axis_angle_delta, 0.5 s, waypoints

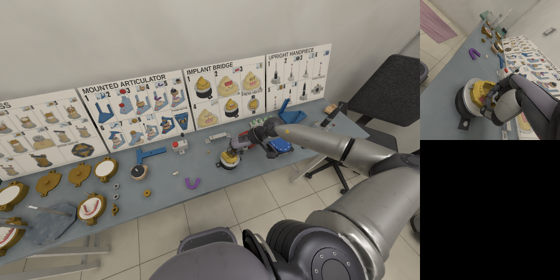R 412 -199 67, 3 8 -100, 27 96 9, 0, tips 14 31 90, 16 44 91, 5 36 59, -8 35 52. Base. Head -14 54. Camera 121 -20 617, 57 -14 -81, -24 -97 0

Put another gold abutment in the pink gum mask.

position: 0.0 0.0 0.0; gripper: 0.4; thumb: 0.0 -0.4 0.0; index: -0.1 0.5 0.0; middle: 0.0 0.0 0.1; ring: 0.0 0.0 0.0
